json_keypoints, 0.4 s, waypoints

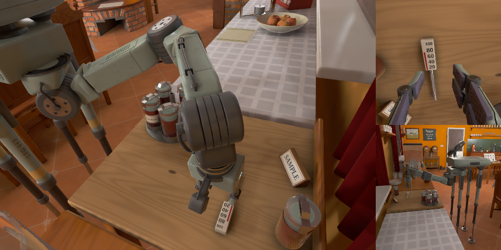R 737 -83 82, 1 19 -98, -100 10 1, 48. Base. Camera 802 -331 504, -34 67 -66, 91 40 -7
{"arm": {"points": [735.1, -106.2, 200.2, 770.6, -86.4, 82.3, 702.9, -79.8, 82.7]}, "base": [0.0, 0.0, 0.000]}

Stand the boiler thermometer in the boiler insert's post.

{"arm": {"points": [755.7, -136.3, 168.2, 790.5, -112.4, 50.8, 722.4, -110.9, 50.7]}}
